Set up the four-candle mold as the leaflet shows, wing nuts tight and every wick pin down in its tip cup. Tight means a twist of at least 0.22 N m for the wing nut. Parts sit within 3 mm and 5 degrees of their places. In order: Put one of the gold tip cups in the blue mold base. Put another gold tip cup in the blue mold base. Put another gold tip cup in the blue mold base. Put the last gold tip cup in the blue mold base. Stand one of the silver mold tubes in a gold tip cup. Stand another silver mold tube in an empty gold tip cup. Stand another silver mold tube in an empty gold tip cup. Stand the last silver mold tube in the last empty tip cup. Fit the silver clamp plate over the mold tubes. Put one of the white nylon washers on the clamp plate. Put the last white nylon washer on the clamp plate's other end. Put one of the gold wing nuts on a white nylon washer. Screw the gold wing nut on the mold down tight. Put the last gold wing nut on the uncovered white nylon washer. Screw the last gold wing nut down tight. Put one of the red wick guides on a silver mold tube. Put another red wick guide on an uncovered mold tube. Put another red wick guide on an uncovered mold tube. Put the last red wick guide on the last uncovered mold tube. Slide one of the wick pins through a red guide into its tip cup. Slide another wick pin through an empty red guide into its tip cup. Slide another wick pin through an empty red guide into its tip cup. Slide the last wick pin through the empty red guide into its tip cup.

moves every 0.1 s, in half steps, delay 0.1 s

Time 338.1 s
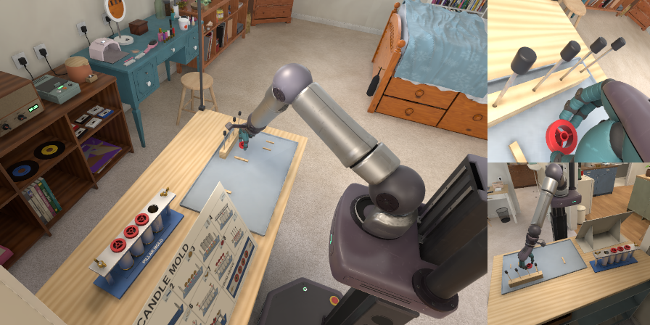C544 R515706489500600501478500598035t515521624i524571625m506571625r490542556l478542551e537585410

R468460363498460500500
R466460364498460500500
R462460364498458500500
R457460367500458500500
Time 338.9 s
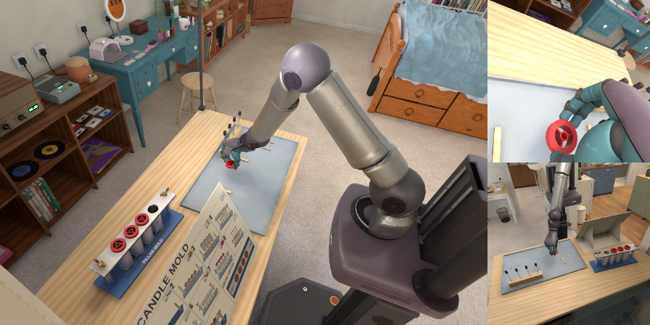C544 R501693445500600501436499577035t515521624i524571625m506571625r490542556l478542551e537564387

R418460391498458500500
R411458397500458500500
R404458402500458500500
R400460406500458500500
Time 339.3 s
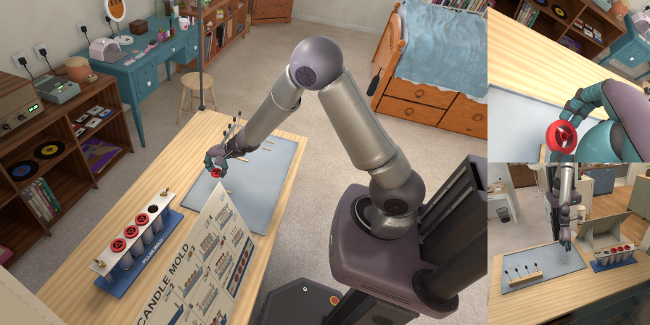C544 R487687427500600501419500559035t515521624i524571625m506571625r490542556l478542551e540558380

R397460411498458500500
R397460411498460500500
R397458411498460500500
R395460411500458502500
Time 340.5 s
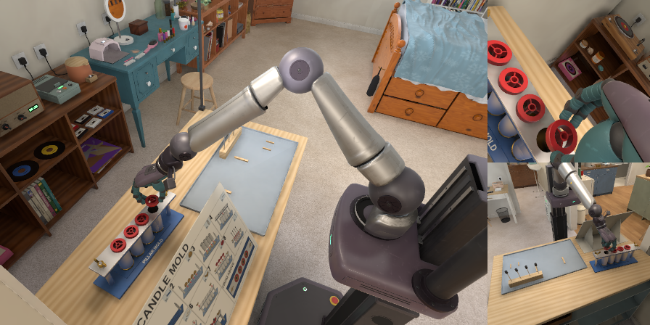C544 R442681388501600500400501494035t515521624i524571625m506571625r490542556l478542551e538574401

hold
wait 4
R502500502
hold
hold
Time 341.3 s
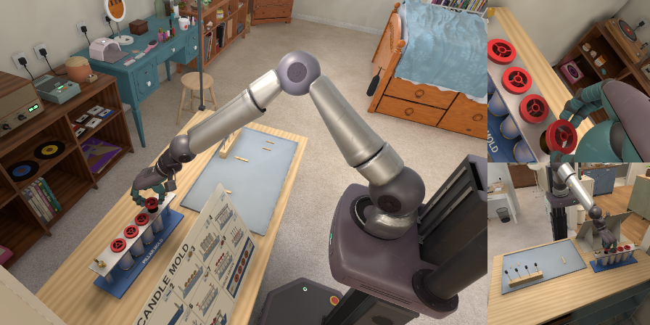C544 R441682388500600500400500493035t515521624i524571625m506571625r490542556l478542551e537575402

hold
R504510501
R504522501
R504528501
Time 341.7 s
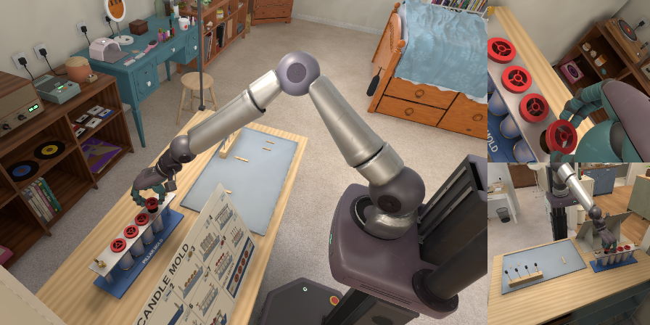C544 R442683388500600500400500493035t515521624i524571625m506571625r490542556l478542551e537575402

R502526502
R504522501
R504516499
R502510500
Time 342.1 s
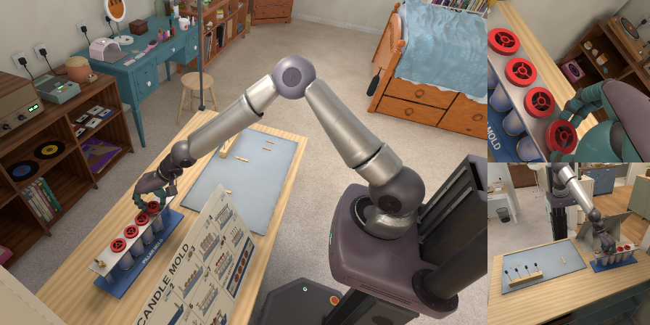C544 R442688388500600500400500493035t515521624i524571625m506571625r490542556l478542551e535578402

hold
hold
hold
Rt500504499i500498500m500498499
Rt500501500i500501500m500501500
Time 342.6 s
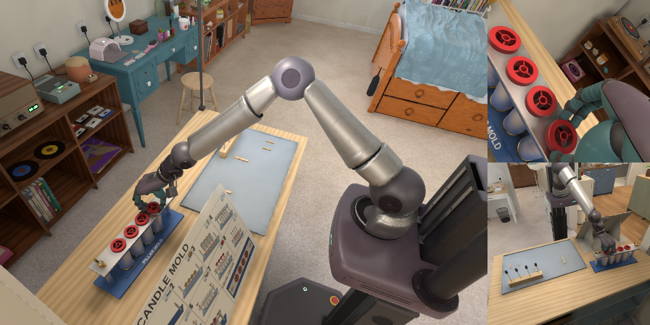C544 R442689388500600500400500493035t515521624i524571625m506570625r490542556l478542551e535578401

Rt500498500i500502500m500502500
Rt500496500i500504500m500504500
Rt500495500i500504500m500505500
hold
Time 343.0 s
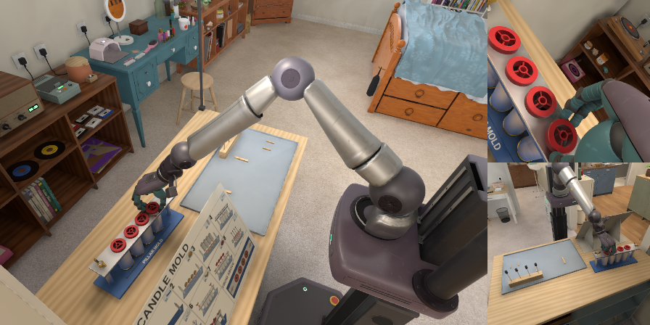C544 R441689388500600500400500493040t516519624i524575625m506573625r490542556l478542551e535578401

Rt500496500i500501500
Rt500497500
hold
Rt500499500
Rt500501500
Ri500501500m500502501
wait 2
R504470501
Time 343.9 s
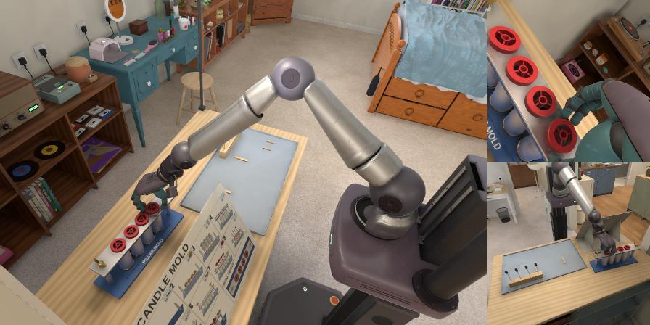C544 R442689388500600500400500493046t515515624i524577625m506576625r490542556l478542551e535578401

R508444511
R525434545m500501500r500499502l500499501
R545450582r500499506l501498505e570488572
R560470610500500500500r500499505l500499503e581506590
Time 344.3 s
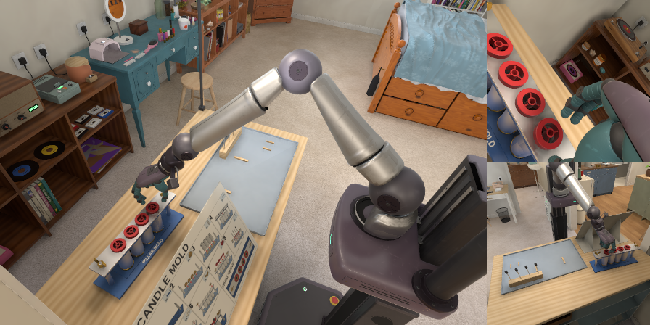C544 R444681392500600500400500493047t515515624i524577625m507578626r490541557l478541551e539575403

R564484622l501498506e586520596
R566492625i500501500r500500502e590530593
R568494625r500500502
R568494625r500500502l500500502
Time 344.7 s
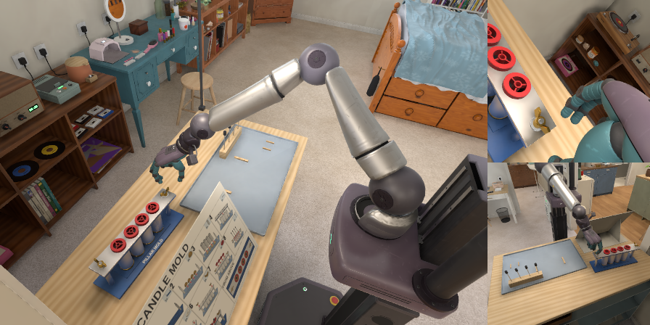C544 R454679412500600500400500493047t515515624i524577625m507578626r490541562l479539558e552576418

R566494625r500500502
R566496625r500500502
R566496625r500500502
R568496625
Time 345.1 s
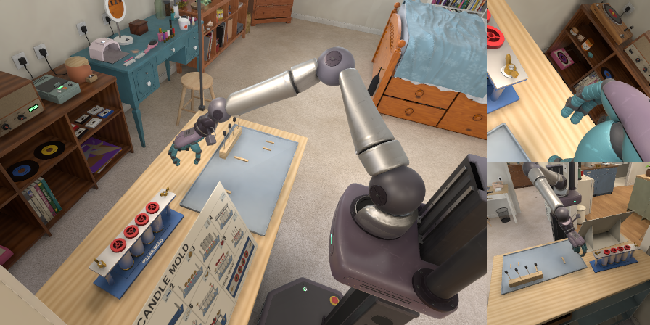C544 R465678432500600500400500493047t515515624i524578625m507578626r490541565l478539559e567583430

R568496625e578554544
R566496625e571554537
R566496625e562558533
R566496625
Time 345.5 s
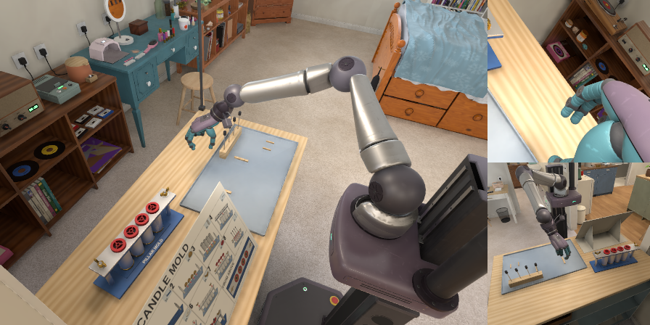C544 R475677454500600500400500493047t515515624i524578625m507578626r490541565l478539559e581591438

R568496625
R568496625
R568496623
R566496623
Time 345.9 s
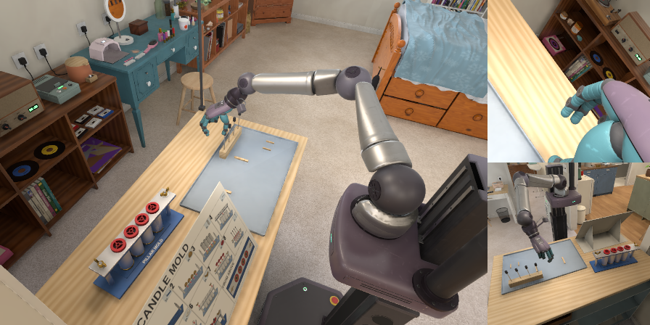C544 R488677477500600500400500493047t515515624i524578625m507578626r490541565l478539559e590601442

R566496621
R558498608
R548496588
R533496556
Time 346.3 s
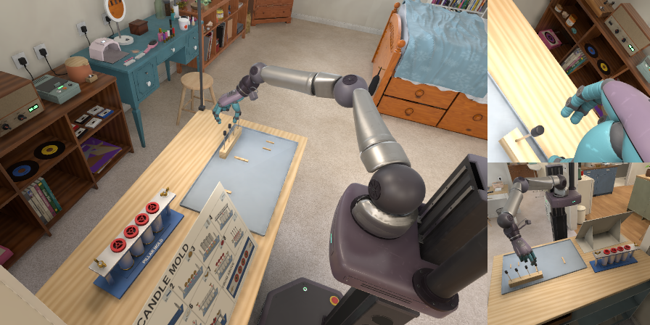C544 R497677495500600500400500493047t515515624i524578625m507578626r490541565l478539559e590607443

R518498527
hold
hold
hold
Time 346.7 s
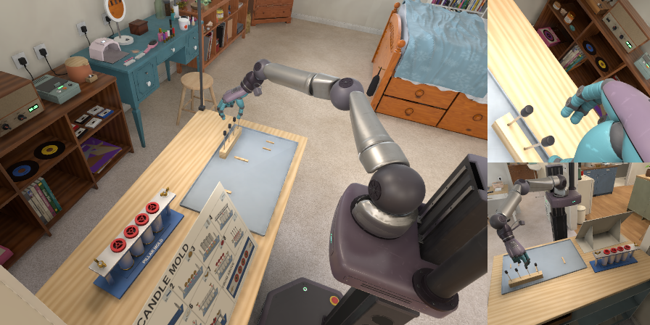C544 R500677500500600500400500493047t515515624i524578625m507578626r490541565l478539559e588610444

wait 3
R499496496
R499496494e504506499
hold
R501498496
hold
